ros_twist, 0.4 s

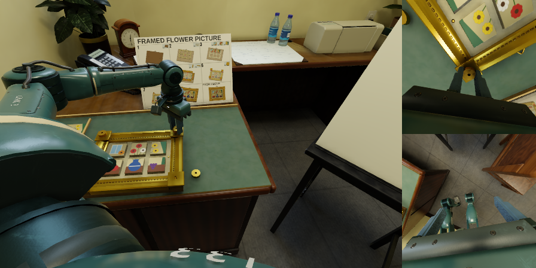R 373 -185 1047, 0 0 -100, 0 -100 0, 110. L 455 435 816, 0 0 -100, 6 100 0, 25. Base. Head 37 43. Camera 95 50 1273, 58 44 -68, 61 -80 0

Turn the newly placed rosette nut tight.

right_twist: {linear: {x: 0.000, y: 0.000, z: 0.000}, angular: {x: 0.00, y: 0.00, z: 0.00}}
right_gripper: {position: 0.110}
left_twist: {linear: {x: 0.000, y: 0.000, z: 0.002}, angular: {x: 0.00, y: 0.00, z: 0.16}}
left_gripper: {position: 0.040}
cmd_vel: {linear: {x: 0.000, y: 0.000}, angular: {z: 0.000}}
head: {pan: 0.00, tilt: 0.00}
